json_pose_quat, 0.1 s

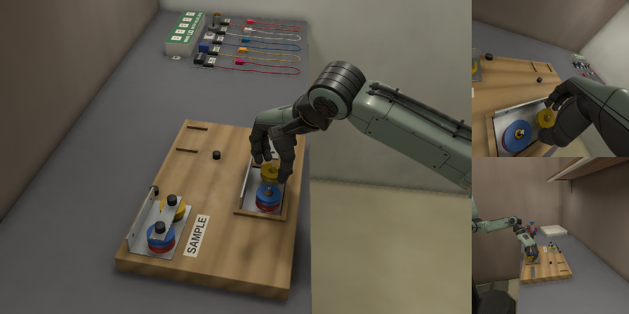R 493 -270 80, -1 0 -100, 51 -86 -1, 52, tips 19 20 149, 31 90 150, 8 92 151, -13 51 69. Base. Camera 543 410 633, 3 -78 -62, -100 -6 3
{"arm": {"position": [0.493, -0.270, 0.080], "rotation": [0.002, -0.965, -0.264, 0.003], "gripper": 0.052, "thumb": [0.019, 0.020, 0.149], "index": [0.031, 0.090, 0.150], "middle": [0.008, 0.092, 0.151], "ring": [-0.013, 0.051, 0.069]}, "base": [0.000, 0.000, 0.000]}

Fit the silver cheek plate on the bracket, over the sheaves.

{"arm": {"position": [0.493, -0.270, 0.093], "gripper": 0.058, "thumb": [0.019, 0.017, 0.149], "index": [0.031, 0.094, 0.150], "middle": [0.008, 0.095, 0.150], "ring": [-0.014, 0.050, 0.076]}}
